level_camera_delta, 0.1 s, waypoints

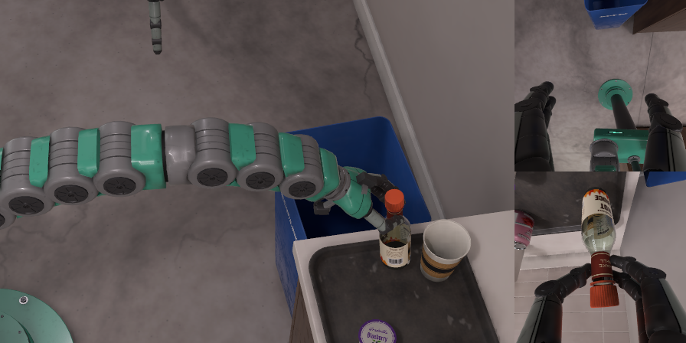R 284 1268 837, 76 64 8, -10 0 99, 17, tips 0 -17 144, 12 20 147, -12 15 145. L -167 1238 1273, 0 100 0, 9 0 -100, 126, tips 0 75 145, 12 -74 147, -12 -74 147. Camera 2362, 2 81 59, 100 -3 0

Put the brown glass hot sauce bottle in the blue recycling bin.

R501494500499501501486t500519492i500481493m500488496 L500500500
